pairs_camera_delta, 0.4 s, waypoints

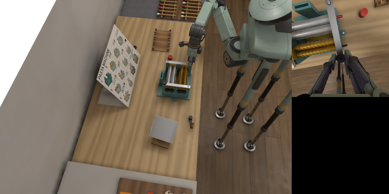R 271 -213 1591, 2 53 85, 36 -80 49, 23. Base. Camera 1387, -2 -53 -85

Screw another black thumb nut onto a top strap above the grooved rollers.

position x=+1 y=+0 z=+1 rotation rx=+0.9 ry=+29.3 rz=+46.5 grip=-22 | base forward=+0 left=+0 turn_left=+0.0
